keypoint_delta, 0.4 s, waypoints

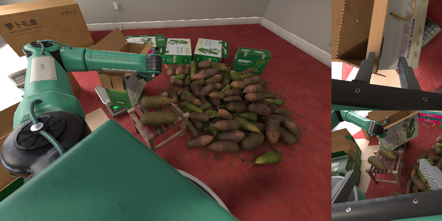R 393 139 295, -77 39 50, 58 9 81, 110. L -162 437 625, -53 62 57, 67 73 -17, 40. Camera 841, 0 77 64, 100 0 0

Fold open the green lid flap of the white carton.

R499501501521502528480496470 L502483496507504499504506499
